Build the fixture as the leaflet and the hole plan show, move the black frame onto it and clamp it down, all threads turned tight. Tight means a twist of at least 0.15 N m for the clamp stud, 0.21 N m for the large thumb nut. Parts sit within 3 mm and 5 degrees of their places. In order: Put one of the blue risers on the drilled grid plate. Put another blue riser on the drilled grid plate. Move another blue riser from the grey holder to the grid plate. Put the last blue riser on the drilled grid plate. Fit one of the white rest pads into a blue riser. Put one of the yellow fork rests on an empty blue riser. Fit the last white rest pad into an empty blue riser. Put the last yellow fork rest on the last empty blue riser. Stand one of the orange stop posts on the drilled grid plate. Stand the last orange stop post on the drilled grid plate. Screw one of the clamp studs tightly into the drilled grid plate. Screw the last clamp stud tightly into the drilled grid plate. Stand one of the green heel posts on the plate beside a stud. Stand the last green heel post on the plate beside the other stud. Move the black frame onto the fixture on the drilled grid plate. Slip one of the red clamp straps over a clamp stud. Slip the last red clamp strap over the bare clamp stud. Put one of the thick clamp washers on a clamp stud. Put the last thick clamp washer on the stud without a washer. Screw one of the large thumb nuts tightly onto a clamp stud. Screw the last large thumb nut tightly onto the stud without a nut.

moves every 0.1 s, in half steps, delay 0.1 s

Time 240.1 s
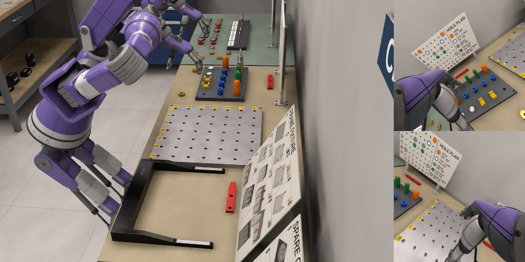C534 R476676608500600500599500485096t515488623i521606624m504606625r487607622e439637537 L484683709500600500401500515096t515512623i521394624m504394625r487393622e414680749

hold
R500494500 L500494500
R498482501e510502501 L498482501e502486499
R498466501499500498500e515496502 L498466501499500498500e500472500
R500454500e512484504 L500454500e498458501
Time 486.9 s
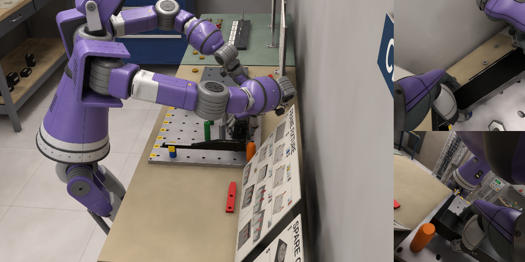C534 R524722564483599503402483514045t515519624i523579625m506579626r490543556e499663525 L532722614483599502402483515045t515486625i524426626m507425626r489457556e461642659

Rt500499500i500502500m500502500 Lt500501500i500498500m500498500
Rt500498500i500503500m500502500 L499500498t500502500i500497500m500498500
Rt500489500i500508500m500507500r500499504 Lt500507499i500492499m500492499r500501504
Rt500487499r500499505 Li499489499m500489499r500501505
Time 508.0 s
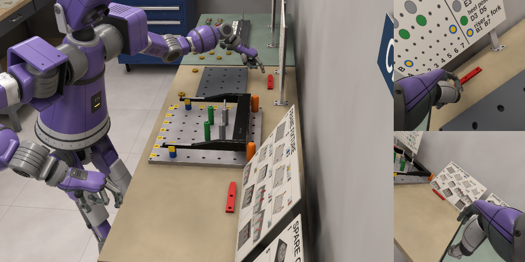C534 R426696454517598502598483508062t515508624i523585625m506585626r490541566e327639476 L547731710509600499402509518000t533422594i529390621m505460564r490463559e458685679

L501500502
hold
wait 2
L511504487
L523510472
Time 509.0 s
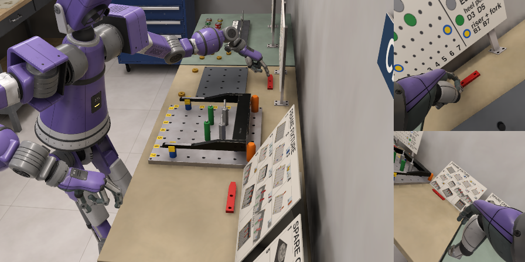C534 R426696454517599501598483508062t515508624i523585625m506585626r490541566e327639476 L553733704509600499402509518000t533422594i529390621m505460564r490463559e461686676

L519516474
L513520483
L509518492
L501516497
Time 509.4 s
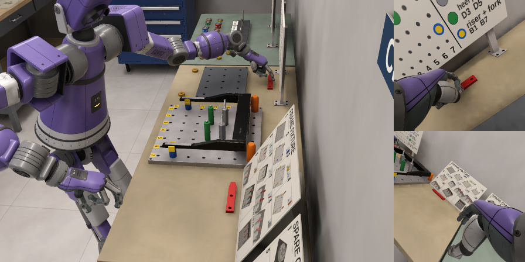C534 R426696454517599501598483509062t515508624i523585625m506585626r490541566e327639476 L557736698509600498402509518000t533422594i529390621m505460564r490463559e465686673

L485508502501500502500
L471502506500500504500
L463500509501500506500
L462498507501500506500
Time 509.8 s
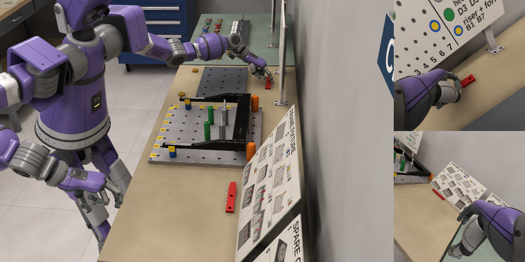C534 R426696454517598502598483508062t515508624i523585625m506585626r490541566e327639476 L555738699507600499402508518000t533422594i529389621m505460564r490463559e462688674

L464498506501500506500i500502501
L466496506500500507500
L478482506
L489468509i500502501
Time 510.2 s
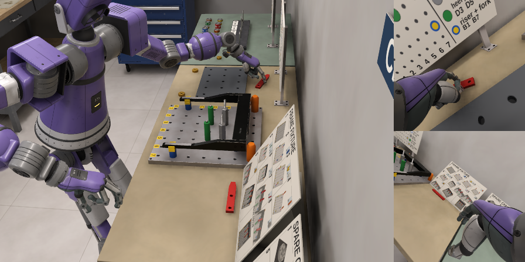C534 R426696454517598502598483508062t515508624i523585625m506585626r490541566e327639476 L547738700503600500402503517000t533422594i529389621m505460564r490463559e455690677

L487462517
L480460529i500499500
L477464531
L482470528
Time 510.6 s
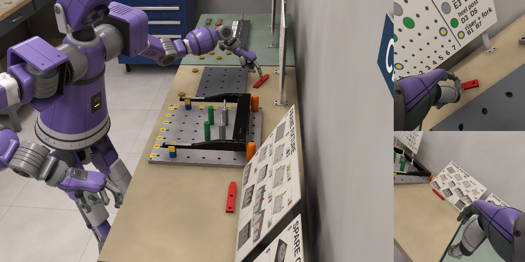C534 R426696454517598502598483509062t515508624i523585625m506585626r490541566e327639476 L543730704503600499402503517000t533422594i529391622m505460564r490463559e452688680

L489482516
hold
hold
hold
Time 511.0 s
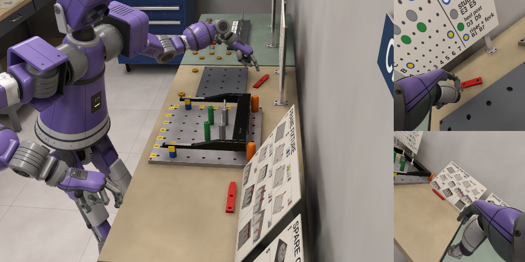C534 R426696454517598502598483508062t515508624i523585625m506585626r490541566e327639476 L540726708502600499402502518000t533422594i529390622m505460564r490463559e451687682

L498476485
L494454466
L489460436
L487474410499500498500
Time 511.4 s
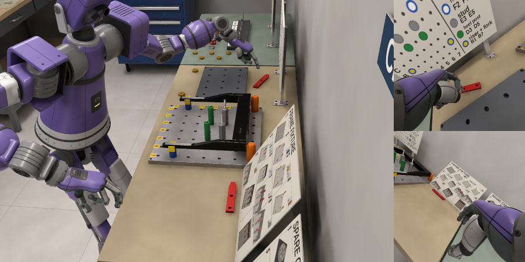C534 R426696454517598501598483509062t515508624i523585625m506585626r490541566e327639476 L540720702503600500402503517000t533422594i529390622m505460564r490463559e449687682

L486484396
L485486394
L486488396
L485486394
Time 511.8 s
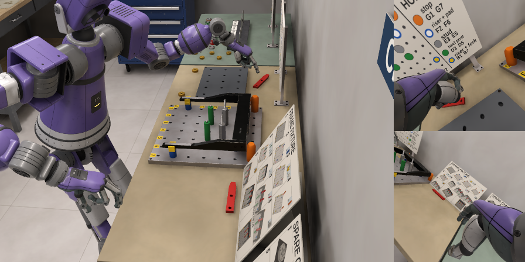C534 R426696454517599501598483508062t515508624i523585625m506585626r490541566e327639476 L537716680503600500402503517000t533422594i529390622m505460564r490463559e443694679

L485486394499500498500
L485486392
L486486396
L485486394
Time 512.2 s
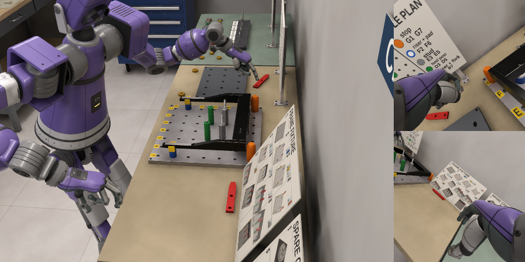C534 R426696454517599501598483508062t515508624i523585625m506585626r490541566e327639476 L533713657504600500402504517000t533422594i529390622m505460564r490463559e442698676

L483486396
L482486394497502499500
L481490397
L477492394e533512466
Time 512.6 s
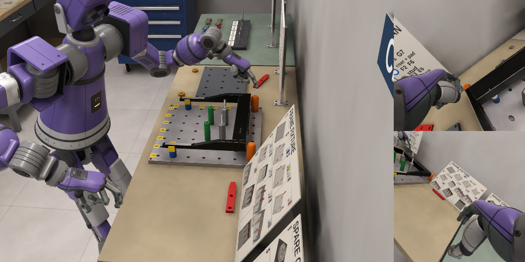C534 R426696454517599501598483508062t515508624i523585625m506585626r490541566e327639476 L530710634505600499402505518000t533422594i529390622m505460564r490463559e447700672

L475492398e534514460
L472494397499500498500
L470496397
L465498397
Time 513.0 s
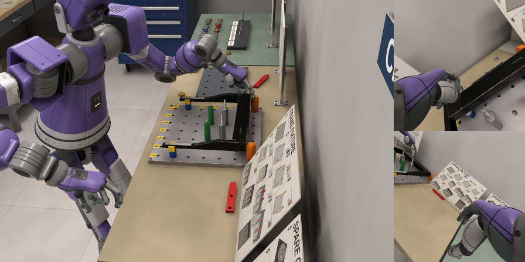C534 R426696454517599501598483508062t515508624i523585625m506585626r490541566e327639476 L524709611506600499402506517000t533422594i529390622m505460564r490463559e455702664

L463500398
L462502399
L460504400
L458504401499502498500
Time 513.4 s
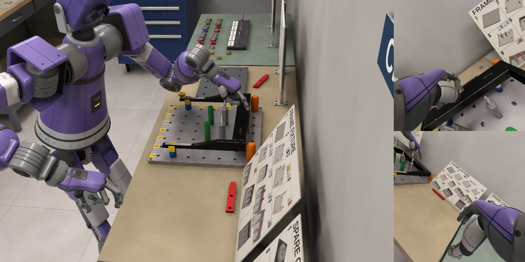C534 R426696454517599501598483508062t515508624i523585625m506585626r490541566e327639476 L516709589506600499402506517000t533422594i529390622m505460564r490463559e462706650

L457506402
L454508402
L454508402500500500500
L455506403
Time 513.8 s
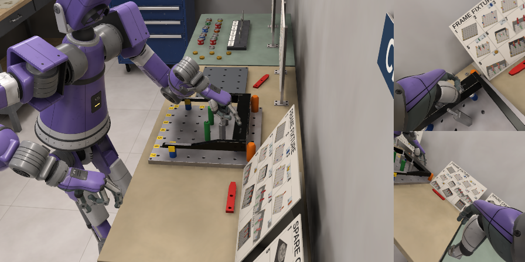C534 R426696454517599501598483508062t515508624i523585625m506585626r490541566e327639476 L507710567507600499402507518000t533422594i529390622m505460564r490463559e465709632

L455506403
L456508405499500498500
L453508404e472504412
L452508403
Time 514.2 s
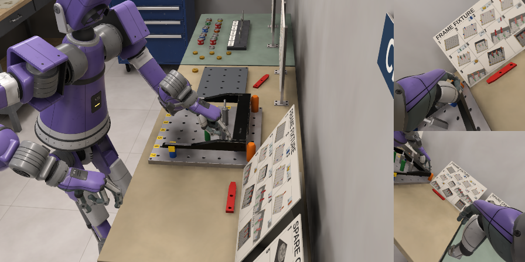C534 R426696454517599501598483508062t515508624i523585625m506585626r490541566e327639476 L497712546508600499402508517000t533422594i529390622m505460564r490463559e463711613

L456514405
L459526410
L463550424499500498500e483496464
L472570442e494500490
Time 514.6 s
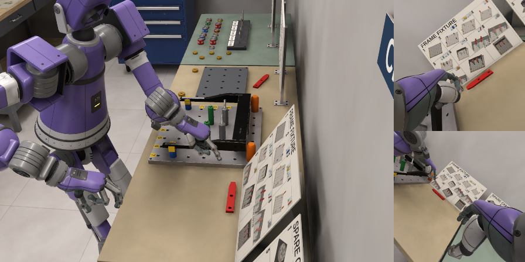C534 R426696454517599501598483508062t515508624i523585625m506585626r490541566e327639476 L488716526508600499402508518000t533422594i529390622m505460564r490463559e457710596

L486572469e490508506
L493562488e488512515
L497536499
L500512500
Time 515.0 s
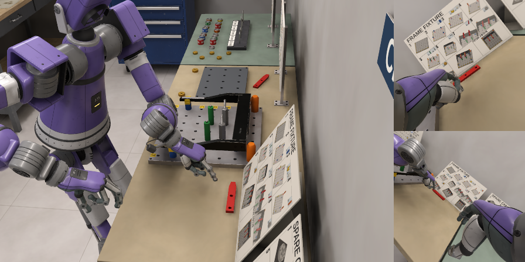C534 R426696454517598501598483509062t515508624i523585625m506585626r490541566e327639476 L484730520508600499402508517000t533422594i529390622m505460564r490463559e454711595

hold
hold
L509500506
L513500511
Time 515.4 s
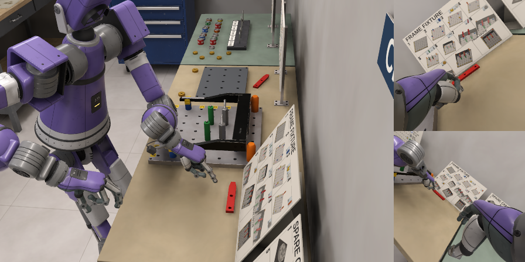C534 R426696454517598502598483508062t515508624i523585625m506585626r490541566e327639476 L485731520508600499402508517000t533422594i529390622m505460564r490463559e454711595

L510500508
hold
L500500500
hold
L501500502
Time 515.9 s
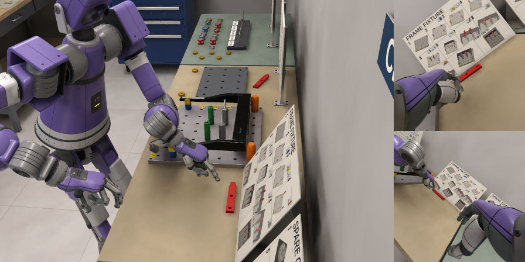C534 R426696454517598502598483508062t515508624i523585625m506585626r490541566e327639476 L487731521508600499402508517000t533422594i529390622m505460564r490463559e455711597

L501500509
L499500514
hold
L502500503
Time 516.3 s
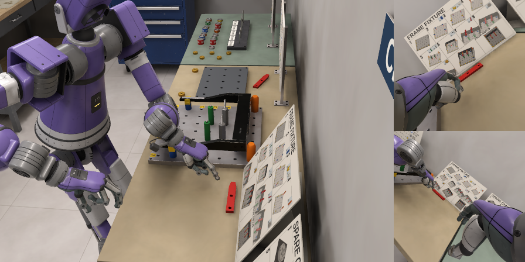C534 R426696454517598502598483509062t515508624i523585625m506585626r490541566e327639476 L486731523508600499402508517000t533422594i529390622m505460564r490463559e455712598

hold
L500500500
L502502499
L511506487
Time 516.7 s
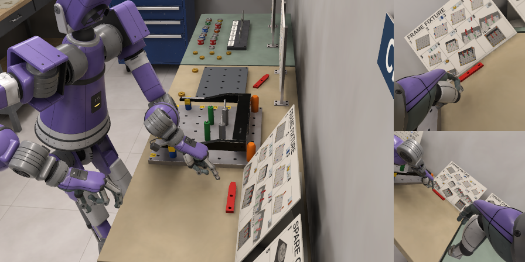C534 R426696454517598502598483508062t515508624i523585625m506585626r490541566e327639476 L487731523508600499402508517000t533422594i529390622m505460564r490463559e455712599

L524508474
L528510469
L528512469
L527512467e521480480
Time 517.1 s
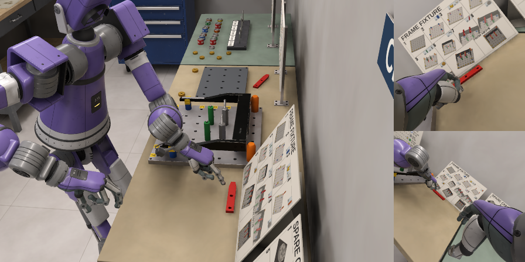C534 R426696454517598501598483508062t515508624i523585625m506585626r490541566e327639476 L492733518508600499402508517000t533422594i529390622m505460564r490463559e456710595

L528512469e530474484
L523514476e519482489
L514518484e506494494
L505520492
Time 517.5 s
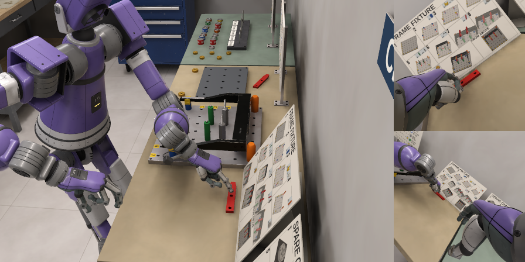C534 R426696454517599501598483508062t515508624i523585625m506585626r490541566e327639476 L497736512508600499402508517000t533422594i529390622m505460564r490463559e460705591

L499516498
L485510502
L471504506
L465502508i500502500
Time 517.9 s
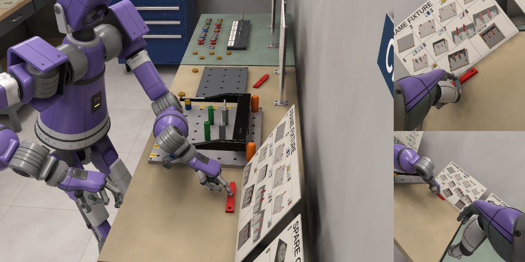C534 R426696454517598501598483509062t515508624i523585625m506585626r490541566e327639476 L495739512508600499402508517000t533422594i529388621m505460564r490463559e459706591

L466498506e498504508
L475484506e516492507
L488470507e519490505
L488462519
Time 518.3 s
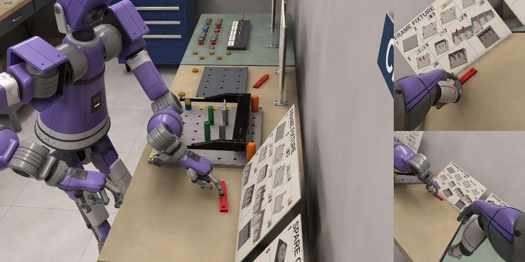C534 R426696454517598502598483508062t515508624i523585625m506585626r490541566e327639476 L489736513509600498402509517000t533422594i529390621m505460564r490463559e459707592

L482462528
L478464530500500500500
L482470528
L491484515
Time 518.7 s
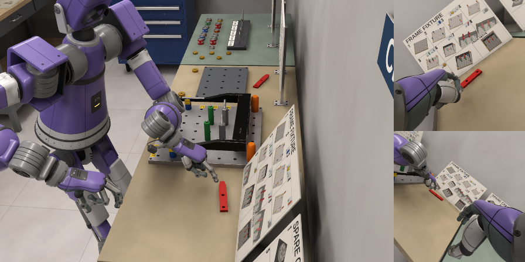C534 R426696454517598502598483509062t515508624i523585625m506585626r490541566e327639476 L485728519509600498402509517000t533422594i529390621m505460564r490463559e461707595

hold
L500500500
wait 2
Lt500506508i499501501m500501504
Lt497526523i497503502m500500523r500499501
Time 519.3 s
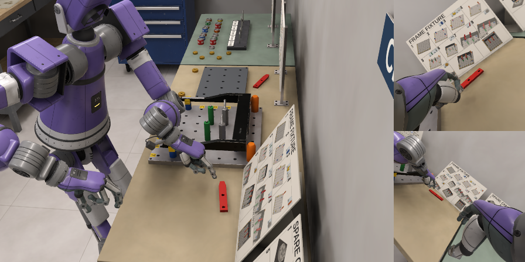C534 R426696454517598502598483508062t515508624i523585625m506585626r490541566e327639476 L484727520508600499402509517000t533422594i529390621m505460564r490463559e461708596

Lt491563532i496503503m500474553r500499503
Lt486571523i496502502m501441555r500498506
Lt486564508i497502502m501442537r500498506
Lt490534498i499502501
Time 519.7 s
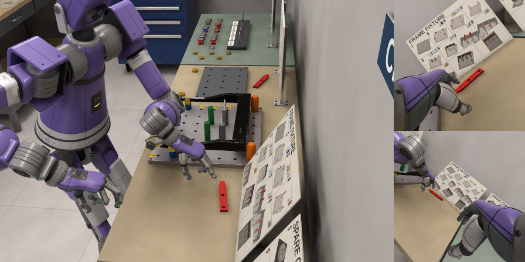C534 R426696454517598502598483508062t515508624i523585625m506585626r490541566e327639476 L484727520508600499402509517060t523484627i524392624m505425623r490461563e461708596

Lt495519496m501481499
Lm500489499
Lt499505498
hold
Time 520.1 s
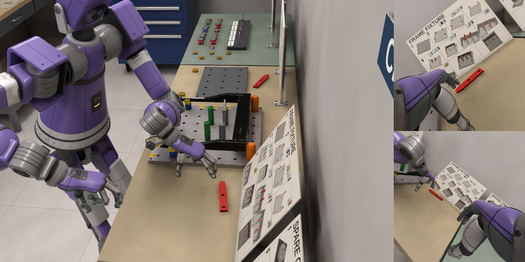C534 R426696454517598502598483508062t515508624i523585625m506585626r490541566e327639476 L484727520508600499402509517096t516511623i524394624m506395625r490460566e461708596

hold
hold
L507500496t500489502i500504501m500505500
L514500492501498502500t500484502i500510501m500511500
L519502489499496503500t500483501i500512501m500513500
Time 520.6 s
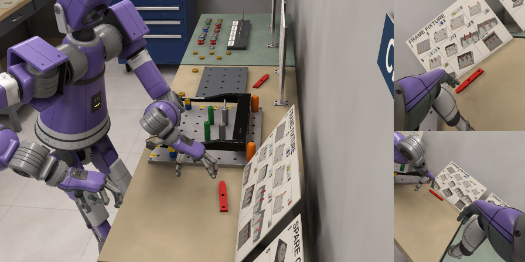C534 R426696454517598502598483508062t515508624i523585625m506585626r490541566e327639476 L485727520508600499402509517096t515510623i524395625m506395625r490460566e461707596

L522502486499496503500t500487500i500512500m500512500
L527502486501496502500t500488500i500511500m500512500
L529502482501496502500t499487500i500511500m500512500
L531502481499494503500t500491500i500511500m500512500
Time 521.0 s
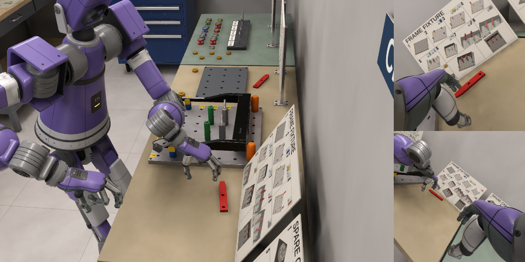C534 R426696454517598501598483508062t515508624i523585625m506585626r490541566e327639476 L490727517507600499401507514066t515491624i524411626m506410625r490460566e462706593

L531502481499494503500t500495500i500511500m500512500e513480483
L533502482499494503500t500498500i500510500m500505500e523474484
L533502482499494503500t500498500i500505500m500505500e527470483
L532504483500494504500t500497500i500503500m500503500e527468483
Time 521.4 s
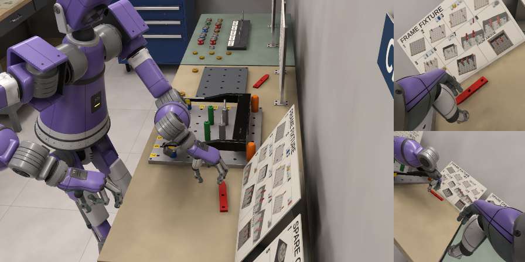C534 R426696454517598501598483508062t515508624i523585625m506585626r490541566e327639476 L496728513504600500401504510043t515482624i524424626m506424625r490460566e465701589

L532502483500494504500t500498500i500502500m500502500e526468484
L529502482499496503500t501487498i499508499m500506499r500500498e518472484
L524504485499496503500t500498500i500502500m500501500r500500501e512476485
L515510491499496503500t500501500i500499500r500500501e508484490
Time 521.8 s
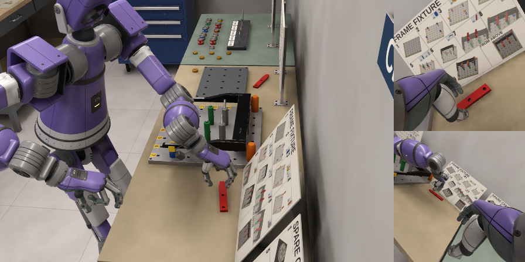C534 R426696454517599502598483508062t515508624i523585625m506585626r490541566e327639476 L503729509501600500400501506035t515478624i524429626m506427625r490460566e470695585

L507516496r500500501e505492497
L503516498500498500500e506496501
L503514501500498500500e506496501
Le504500502
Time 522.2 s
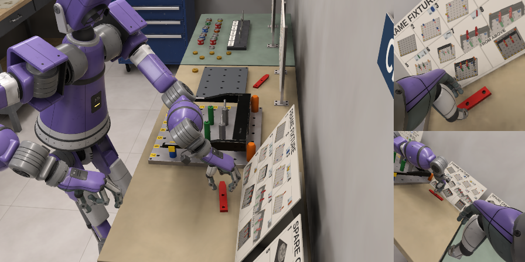C534 R426696454517598501598483508062t515508624i523585625m506585626r490541566e327639476 L505731508500600500400500504036t515479624i524428626m506428625r490460566e471692583

L500502500
hold
hold
L498510501500498500500t500497500i500503500m500502500
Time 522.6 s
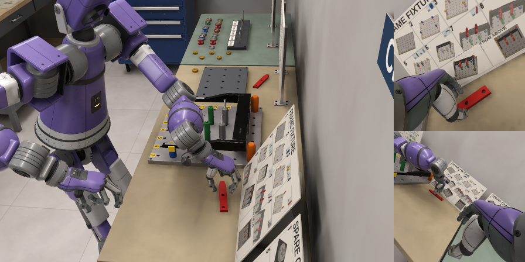C534 R426696454517598502598483509062t515508624i523585625m506585626r490541566e327639476 L505733508500600500400500503036t515479624i524428626m506428625r490460566e472692584

L498520501500496500500t500495500i500506500m500505500e500498500
L499524498e504494500
L502520499t500496500i500506500m500505500e504496500
L501514502t500496500i500506500m500505500e501500502
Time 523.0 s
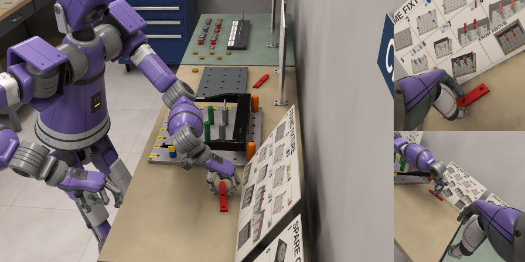C534 R426696454517598501598483508062t515508624i523585625m506585626r490541566e327639476 L505737508500600500400500501027t515475624i524433626m506432625r490460566e472691584

Li500506500
Lt500496500i500504500m500505500
Lt500501500i500501499m500505500
Lt500493498i499505498m500502499
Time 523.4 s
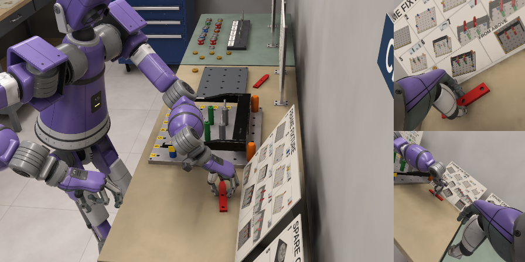C534 R426696454517598501598483509062t515508624i523585625m506585626r490541566e327639476 L505737508500600500400500501022t515473625i524437626m506436626r490460566e472691584

Lt501486496i499508497m500504497r500500497
Lt502480494i498510497m500507496
Lr500500497
L500494500r500500497
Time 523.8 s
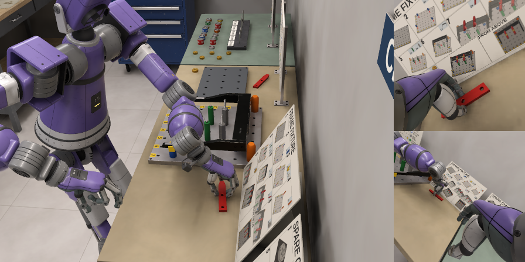C534 R426696454517598502598483508062t515508624i523585625m506585626r490541566e327639476 L505738508500600500400500501019t515472624i524438625m506437625r490460563e472691584

L500484500r500500497
L502462499500508500500i499510497
L501444502500518500500r500499497
L500426512500528500500
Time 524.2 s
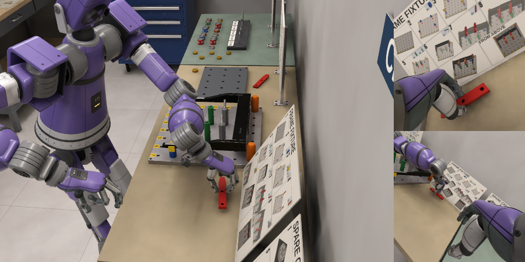C534 R426696454517598502598483509062t515508624i523585625m506585626r490541566e327639476 L505732508500600500400500506019t515471624i524438625m506437625r490460560e473690584

L502416522500534500500e545478543
L505428539500536500500r500499498
L506446552501538502500
L507456566501538502500
